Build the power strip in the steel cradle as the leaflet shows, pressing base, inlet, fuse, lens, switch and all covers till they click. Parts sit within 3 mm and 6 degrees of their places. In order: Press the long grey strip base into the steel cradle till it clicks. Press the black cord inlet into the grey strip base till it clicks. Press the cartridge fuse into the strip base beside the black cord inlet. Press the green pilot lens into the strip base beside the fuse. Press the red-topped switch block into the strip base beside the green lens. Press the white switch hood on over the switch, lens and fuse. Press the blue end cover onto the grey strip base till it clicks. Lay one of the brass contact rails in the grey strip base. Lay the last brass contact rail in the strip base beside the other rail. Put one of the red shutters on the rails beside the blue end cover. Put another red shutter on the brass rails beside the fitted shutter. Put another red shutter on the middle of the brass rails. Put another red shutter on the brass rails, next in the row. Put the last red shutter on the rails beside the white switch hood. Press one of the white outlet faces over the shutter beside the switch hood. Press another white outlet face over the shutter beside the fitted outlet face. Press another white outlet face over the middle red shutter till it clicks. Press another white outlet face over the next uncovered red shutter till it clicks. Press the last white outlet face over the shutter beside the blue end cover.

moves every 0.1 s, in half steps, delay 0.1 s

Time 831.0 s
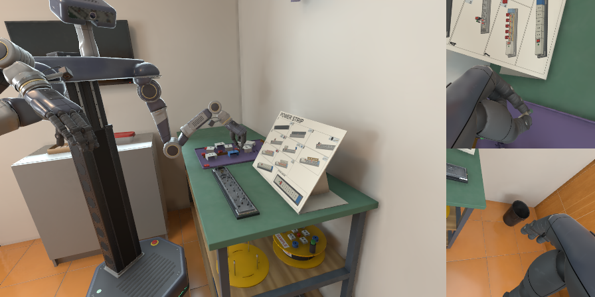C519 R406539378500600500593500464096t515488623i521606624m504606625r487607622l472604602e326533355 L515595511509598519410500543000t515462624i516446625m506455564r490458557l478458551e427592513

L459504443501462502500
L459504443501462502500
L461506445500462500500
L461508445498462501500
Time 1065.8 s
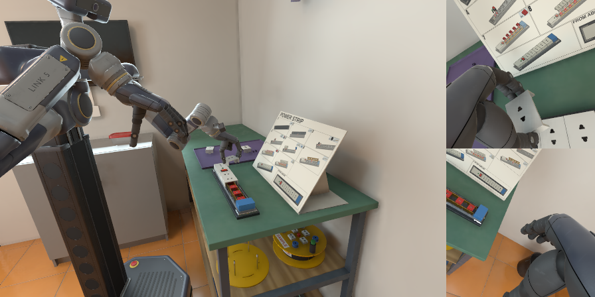C519 R459539373500600500599500517096t515488623i521606624m504606625r487607622l472604602e402533313 L504592462500600500414500449049t515486624i523422625m506422625r490457556l478458551e442577506

L500514397499534498500e525486463
L501528416499528498500
L499542440497520500500
L498546470497512500500
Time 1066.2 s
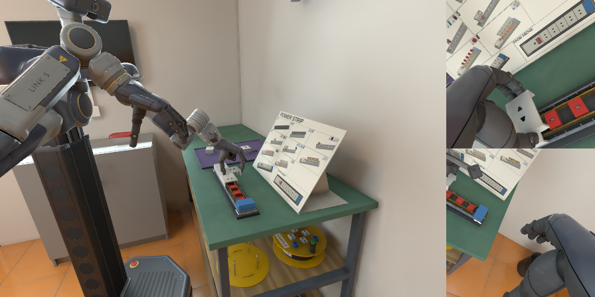C519 R459540373500600500599500517096t515488623i521606624m504606625r487607622l472604602e402533313 L504597438501600500404501473049t515486624i523422625m506422625r490457556l478458551e447575498

L500544493
L500526503500500500500
L498508504
hold
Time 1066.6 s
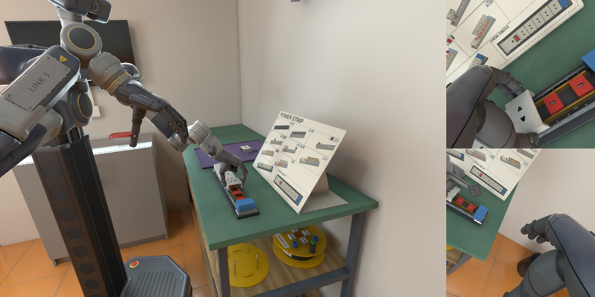C519 R459540373500600500599500517096t515488623i521606624m504606625r487607622l472604602e402533313 L504604436500600500403500476049t515486624i523422625m506422625r490457556l478458551e445577498

hold
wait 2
L498498504
L499498506
hold
